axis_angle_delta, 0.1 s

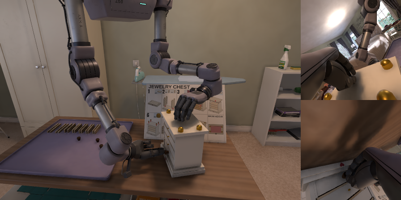R 304 -57 873, 55 84 0, -64 42 -64, 0, tips 16 42 122, 21 53 124, 5 52 123, -11 40 64, -27 38 58. L 347 1 1028, -3 -58 -81, 5 81 -58, 1, tips 16 -40 122, 21 -56 125, 5 -56 125, -12 -56 122, -30 -58 110. Base. Camera 716 -491 1329, -69 63 -35, 68 73 -2

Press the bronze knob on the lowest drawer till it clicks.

right position: 0.4 0.7 0.1; rotation: 0.96 -0.21 -0.18 0.1; gripper: 0.4; thumb: 0.0 -0.5 0.2; index: 0.0 0.3 0.1; middle: 0.0 0.4 0.2; ring: 0.0 0.0 0.2; little: 0.0 0.0 0.2
left position: -0.1 0.2 -0.8; rotation: 0.99 0.02 0.14 0.6; gripper: 3.3; thumb: -0.6 3.2 0.4; index: 0.0 0.0 0.0; middle: 0.0 0.0 0.0; ring: 0.0 0.0 0.0; little: 0.0 0.0 0.0
base: 0.0 0.0 0.0
